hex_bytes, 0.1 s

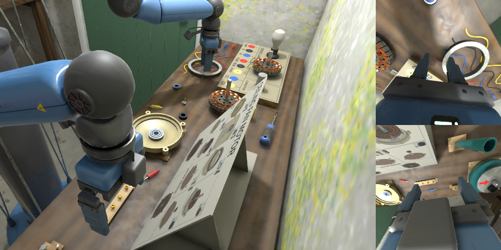R -85 392 255, 0 100 0, -39 0 -92, 94. L 112 519 976, 0 100 0, -18 0 98, 44. Base. Camera 1395, 5 65 76, 100 -8 0

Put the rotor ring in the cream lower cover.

8008008008008008000007F980C80F80080080088C800800800
